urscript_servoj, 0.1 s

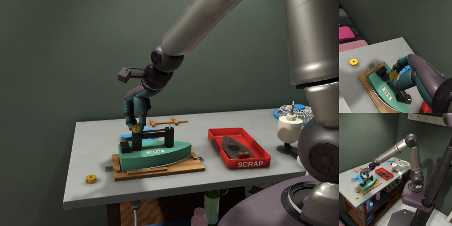R joints -11 21 -1 111 -5 12 7, 553 95 127, 0 0 -100, 99 12 0, 17, tips 15 29 124, 24 60 126, 6 62 125, -10 43 56, -22 41 51. Torso joints 622. Base. Camera -133 435 426, 79 -52 -32, -54 -84 1
servoj([-0.1867, 0.3597, -0.0217, 1.9298, -0.0865, 0.2068, 0.1262])
rq_move(209)
set_thumb([0.015, 0.029, 0.124])
set_index([0.024, 0.060, 0.126])
set_middle([0.006, 0.062, 0.125])
set_ring([-0.010, 0.043, 0.056])
set_little([-0.022, 0.041, 0.051])
set_torso([0.622])
set_base([0.000, 0.000, 0.0000])

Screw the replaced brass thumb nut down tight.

servoj([-0.6516, 0.4055, -0.4726, 1.9141, -0.2972, 0.2871, 0.7003])
rq_move(248)
set_thumb([0.017, 0.041, 0.121])
set_index([0.023, 0.054, 0.124])
set_middle([0.006, 0.056, 0.123])
set_little([-0.021, 0.041, 0.051])
set_base([0.000, 0.000, 0.0004])
